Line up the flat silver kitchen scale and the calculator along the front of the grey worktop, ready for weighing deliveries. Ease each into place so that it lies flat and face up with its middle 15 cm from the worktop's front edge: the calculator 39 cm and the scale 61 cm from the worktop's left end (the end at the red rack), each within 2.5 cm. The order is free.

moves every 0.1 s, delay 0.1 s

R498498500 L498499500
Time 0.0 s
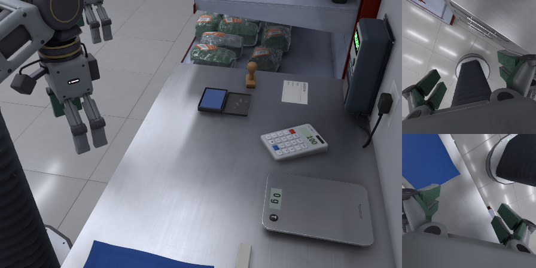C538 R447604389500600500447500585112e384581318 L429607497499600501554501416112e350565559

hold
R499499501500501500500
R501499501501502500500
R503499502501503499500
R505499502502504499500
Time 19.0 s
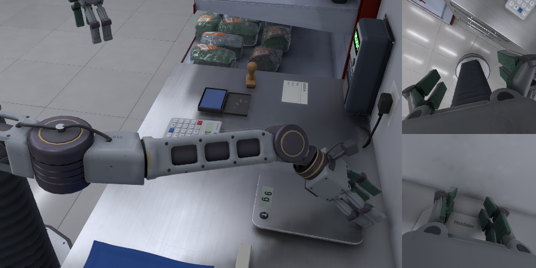C538 R585653386580558483479500402060e440608377 L429607497499600501554501416112e350565558

R488502502501500505500
R489502502500500505500
R489502501500500506500
R488502502501500506500
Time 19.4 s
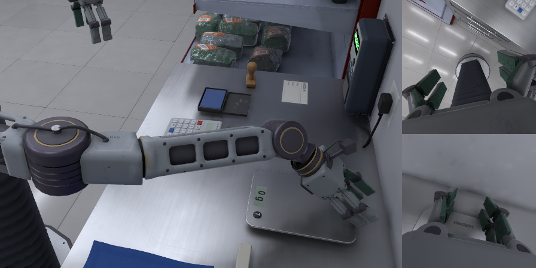C538 R582653387576563484479500402060e440607375 L429607497499600501554501416112e350565558

R487502502501500506500e502496502
R485502502501500507500
R483502502501500508500
R481502502502501508500
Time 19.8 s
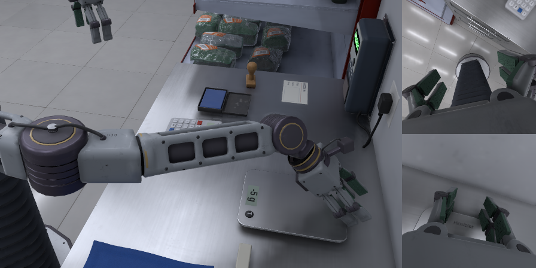C538 R578654387570570485479500402060e439605373 L429607497499600501554501416112e350565558

R477502503502501509500
R474502504502500509500
R470503505501500509500
R467503505501500508500
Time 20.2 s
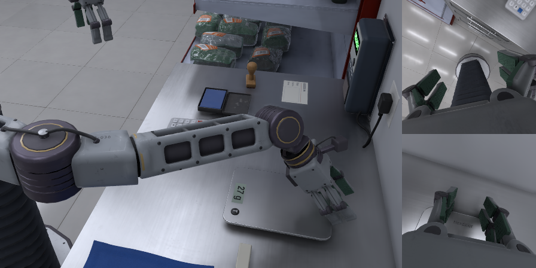C538 R570654388562578487478501402060e438603369 L429607497499600501554501416112e350565559

R466503506500500507500
R467503505500500505500
R467503505
R466503505
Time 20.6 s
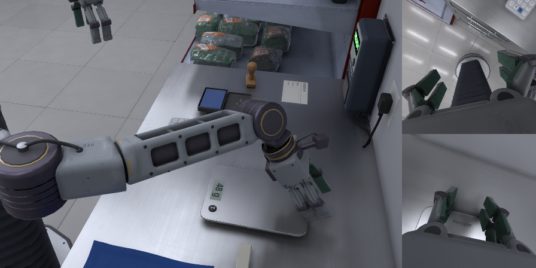C538 R559654390557581487477500403060e434602359 L429607497499600501554501416112e350565559

R467503504
R468503504
R468504505
R467504506
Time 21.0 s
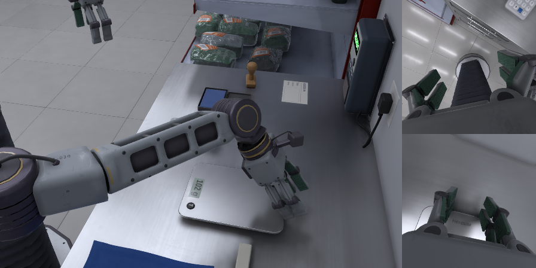C538 R547654392557581487477500403060e428602350 L429607497499600501554501416112e350565559

R467504505
R467504505
R467504505
R467504505
